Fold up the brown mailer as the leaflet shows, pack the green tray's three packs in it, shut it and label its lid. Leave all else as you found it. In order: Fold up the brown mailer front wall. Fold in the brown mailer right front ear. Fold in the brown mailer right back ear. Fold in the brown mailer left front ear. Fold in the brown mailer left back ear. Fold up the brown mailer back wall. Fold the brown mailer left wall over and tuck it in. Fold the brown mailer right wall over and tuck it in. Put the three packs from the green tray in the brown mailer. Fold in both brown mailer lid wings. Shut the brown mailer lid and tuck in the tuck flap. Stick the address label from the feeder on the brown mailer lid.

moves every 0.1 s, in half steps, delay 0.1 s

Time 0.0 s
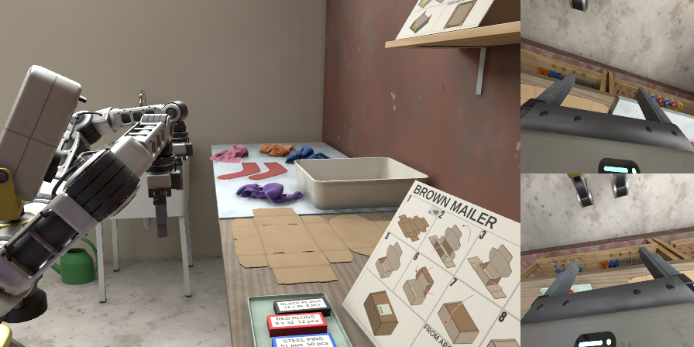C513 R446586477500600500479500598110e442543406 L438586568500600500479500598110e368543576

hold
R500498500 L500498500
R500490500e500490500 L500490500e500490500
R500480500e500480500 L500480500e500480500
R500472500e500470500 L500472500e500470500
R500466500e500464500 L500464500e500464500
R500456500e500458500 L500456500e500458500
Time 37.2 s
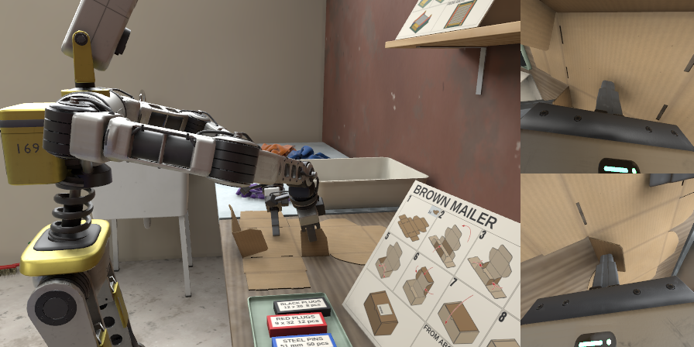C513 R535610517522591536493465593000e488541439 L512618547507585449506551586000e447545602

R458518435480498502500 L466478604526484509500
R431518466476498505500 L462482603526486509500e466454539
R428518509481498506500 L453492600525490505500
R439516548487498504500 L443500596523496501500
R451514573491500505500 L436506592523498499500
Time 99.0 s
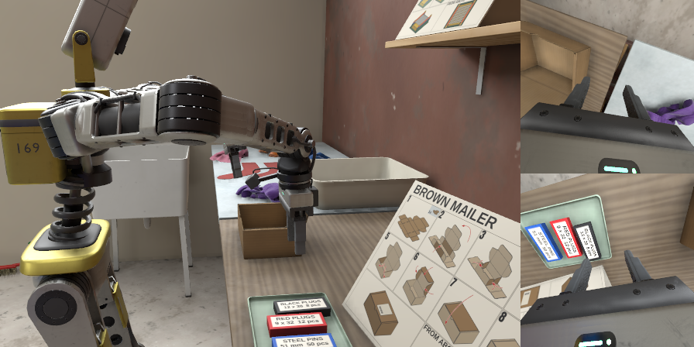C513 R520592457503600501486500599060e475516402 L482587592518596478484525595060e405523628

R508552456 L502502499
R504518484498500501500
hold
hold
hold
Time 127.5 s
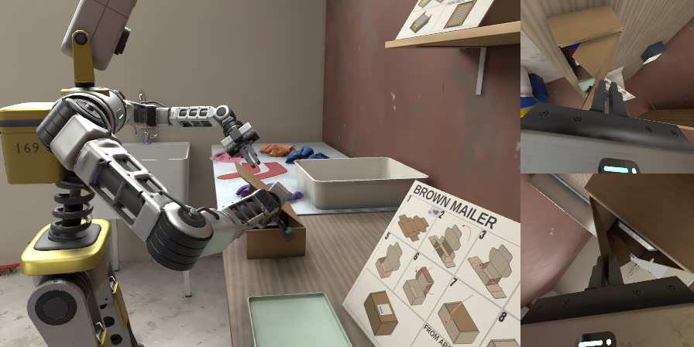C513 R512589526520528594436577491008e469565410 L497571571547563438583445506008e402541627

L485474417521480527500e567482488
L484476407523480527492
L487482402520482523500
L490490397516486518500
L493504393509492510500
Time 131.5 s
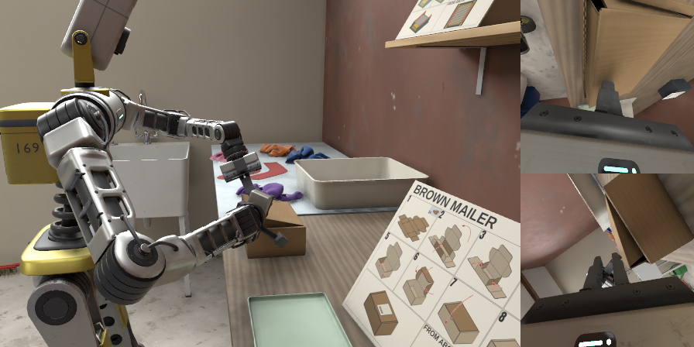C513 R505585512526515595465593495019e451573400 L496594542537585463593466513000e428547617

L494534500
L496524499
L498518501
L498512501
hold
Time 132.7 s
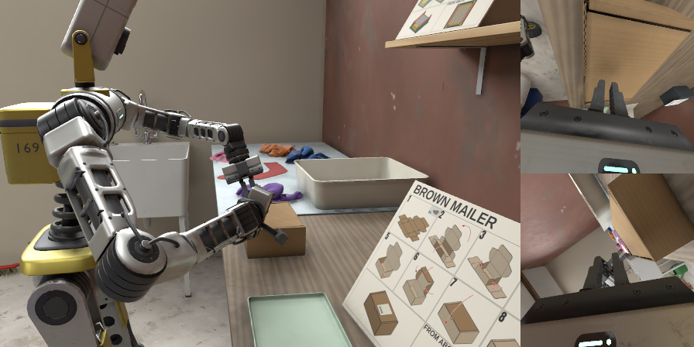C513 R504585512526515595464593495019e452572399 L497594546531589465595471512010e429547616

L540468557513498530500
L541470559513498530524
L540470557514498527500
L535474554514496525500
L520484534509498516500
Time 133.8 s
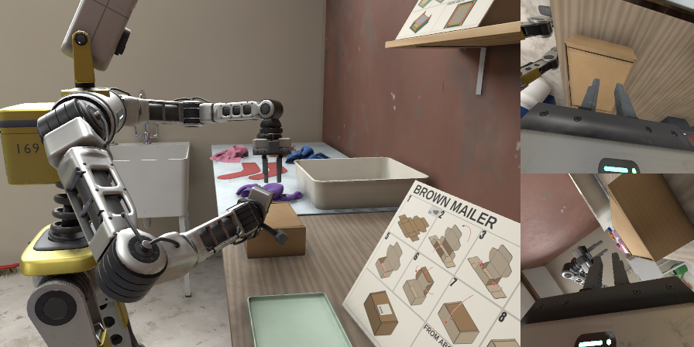C513 R505585512526515595464593495019e452572399 L510584565503598480599500513028e444536608

B517500513
B532501525
B541501533
R503502503 L503504503 B540501532
B529500523
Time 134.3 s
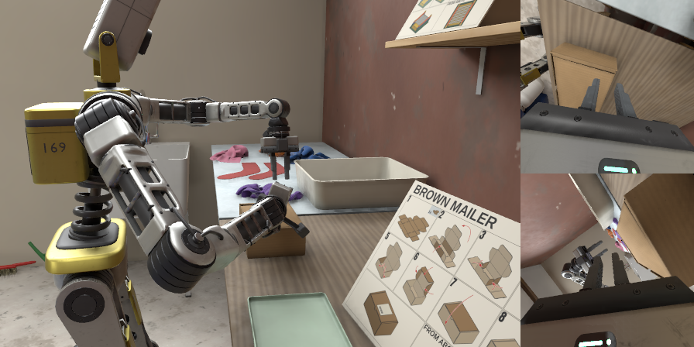C513 R517585524519515597465593492019e470572405 L518584577504598480598500520028e448536613

B512500510
L497496497
hold
hold
hold
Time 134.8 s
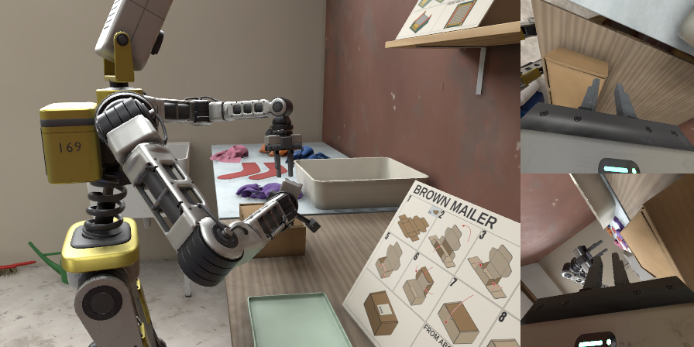C513 R520584529516515598465593491019e481572410 L520584581505598480597500523028e450536617

hold
hold
R511494501498506501503
R523486501496510499500
R525482501496512499500e540446494
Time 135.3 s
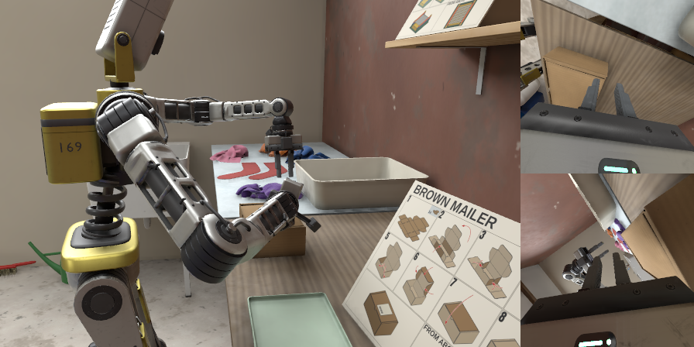C513 R522584529519516597465593491022e482570410 L520584581505598480597500523028e450536617

R521480502496510499500e521474500
R523480501496510499500e498512507
R525484501496512501500e483536513
R527482498496514501500e482536516
R535484500496518499503
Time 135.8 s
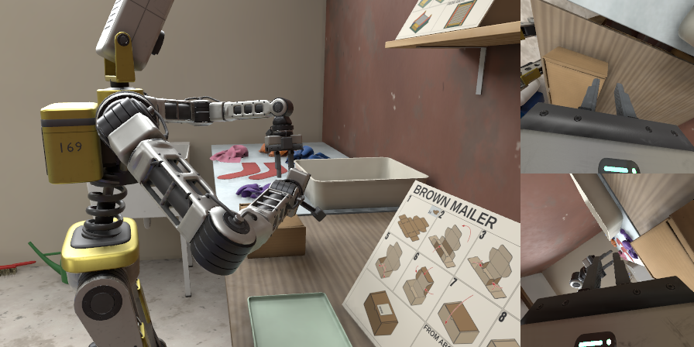C513 R528579529529520594464593491022e485567411 L520584581505598480597500523028e450536617

R573490499489534497500
R610498496482550497500
R629508491480558498500
R631518486480558498505
R629524476480556496500
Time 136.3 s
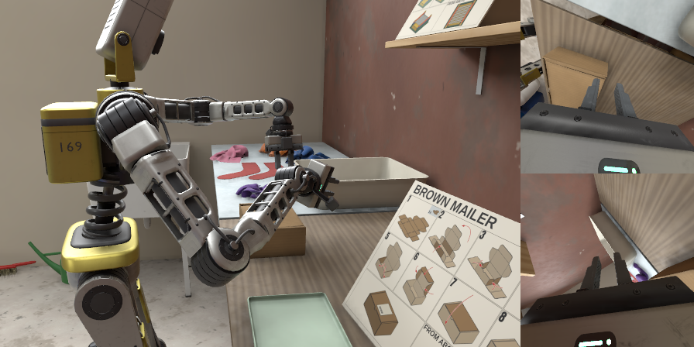C513 R553578528562530573463593493030e483581427 L520584581505598480597500523028e450536617

R625530465480554496500
R616530448482548497500
R608532434482542497500
R599532418484538496500
R593532412487532498500
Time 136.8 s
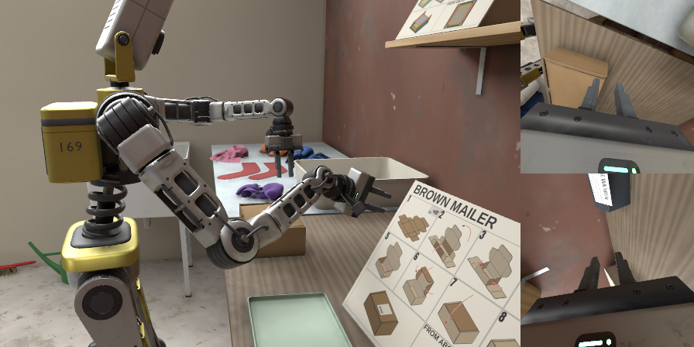C513 R585586515587537533463593494030e487584447 L520584581505598480597500523028e450536617

R589538413489526499500
R583542423491522498500
R553528455493514498500
R519508486498504499500
hold
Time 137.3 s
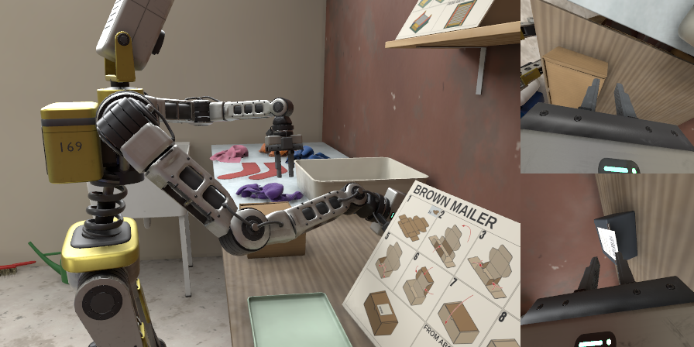C513 R603595497592538513462593495030e492579451 L520584581505598480597500523028e450536617

hold
hold
hold
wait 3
R516514504
R530528508
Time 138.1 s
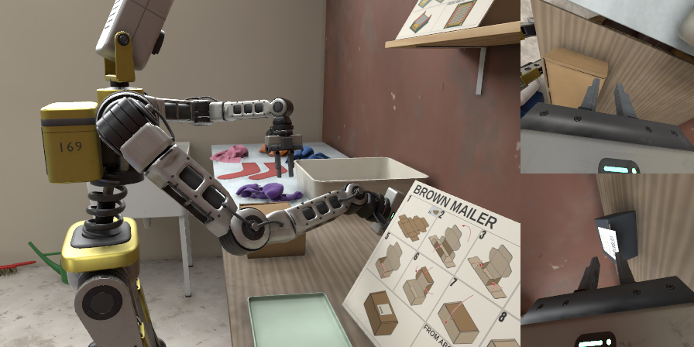C513 R604595497592537513463593495030e492579451 L520584581505598480597500523028e450536617

R539532511
R540526509
R533518505
R522510504
R509504503
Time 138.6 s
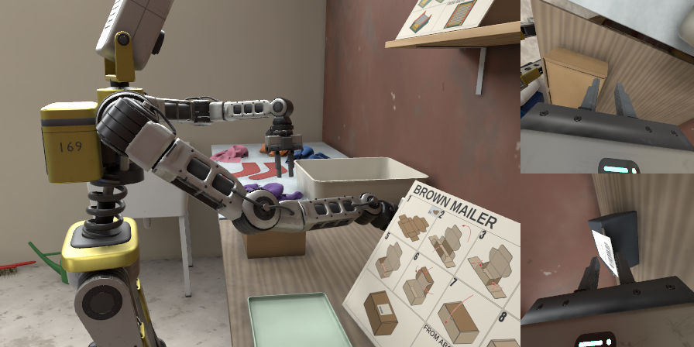C513 R613602499592538513463593495030e498572461 L520584581505598480597500523028e450536617

hold
hold
R500500500
R500500500500500500471
hold
R500500500
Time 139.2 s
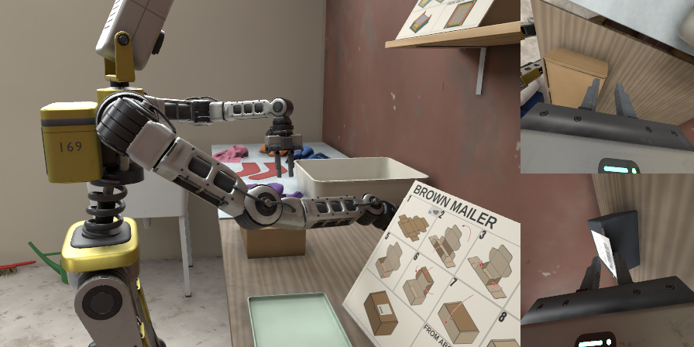C513 R614602500592538513463593495010e499570462 L520584581505598480597500523028e450536617

hold
R498502499
R493492498
R489482497
R487476498
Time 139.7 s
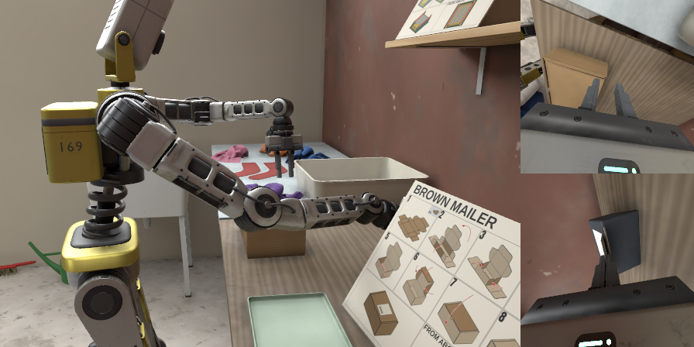C513 R613600500592537513463593495000e498571461 L520584581505598480597500523028e450536617

R485474498
R475468499
R465460502
R462466520
R467476537
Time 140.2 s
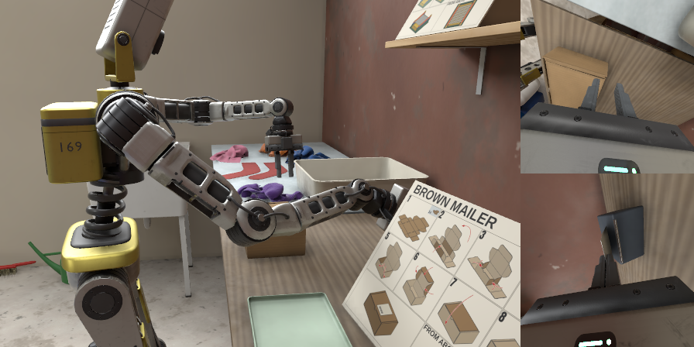C513 R606592500592537513463593495000e495576455 L520584581505598480597500523028e450536617

R474484552
R478488551
R485494534
hold
hold
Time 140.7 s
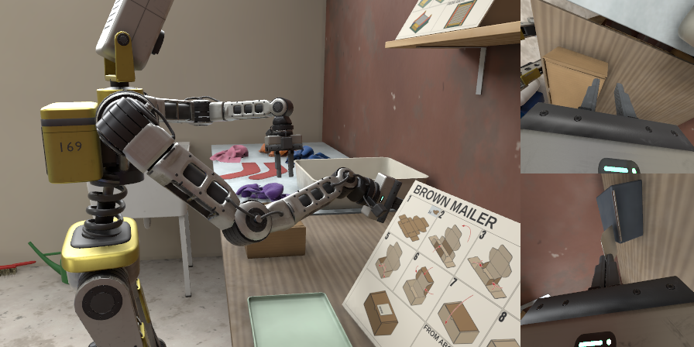C513 R600588510592538513463593495000e493577459 L520584581505598480597500523028e450536617

hold
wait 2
B496500498
B485500494
B469500488
B455501482
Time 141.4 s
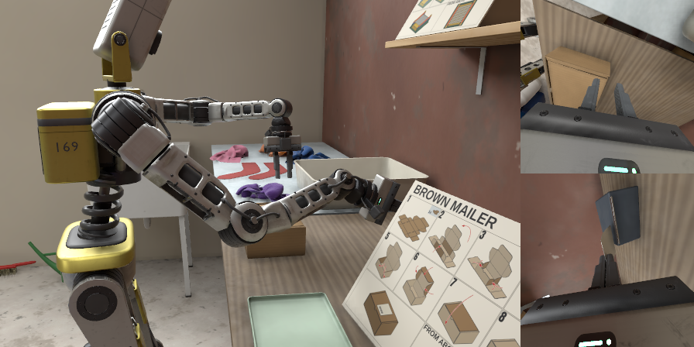C513 R597589507592538512462593495000e491577458 L518584579504598480598500522028e449536616

B447501479
R498498499 B444501478
B448501479
B457501483
R503500503 B470500488
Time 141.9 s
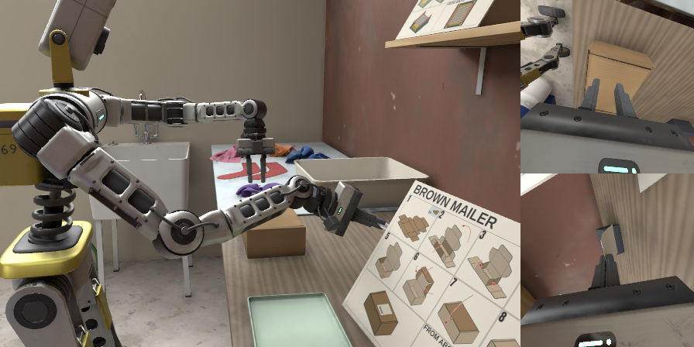C513 R569588484593537505463593498000e461578444 L496584563503598480599500514028e431536606

B486500494
hold
hold
hold
hold
